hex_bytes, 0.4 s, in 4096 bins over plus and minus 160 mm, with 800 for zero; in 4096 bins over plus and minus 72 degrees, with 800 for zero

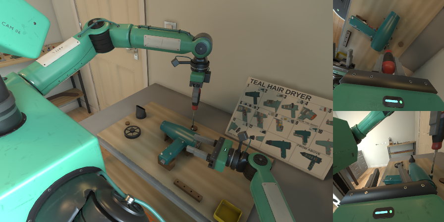R 104 475 472, -87 0 49, 49 1 87, 56. L 125 400 659, 0 100 -1, 27 1 96, 29. Base. Camera 651, 1 58 81, 100 -2 0

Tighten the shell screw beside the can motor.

8008008008008008007D07FA7E480080D7FD281FFC800800800
